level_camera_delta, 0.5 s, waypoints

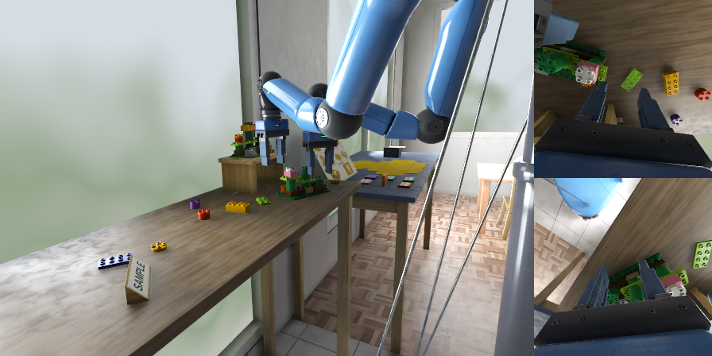R 157 195 990, 0 100 1, -96 0 -28, 50. L 14 157 977, 0 100 0, -76 0 -65, 50. Base. Camera 1198, -1 21 98, 100 4 0

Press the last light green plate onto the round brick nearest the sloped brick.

R370470481499500500500 L387546423500480500500 B500500500
